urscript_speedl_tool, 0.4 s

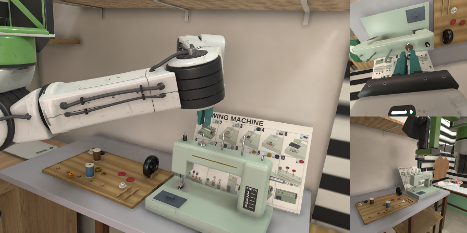R 107 246 837, 0 100 0, -87 0 50, 13. Base. Camera 540, 2 27 96, 100 -6 0

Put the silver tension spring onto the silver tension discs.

speedl(in_tool([0.004, 0.002, 0.044, 0.00, 0.00, 0.00]), a=5)
rq_move(238)
set_base([0.000, 0.000, 0.000])
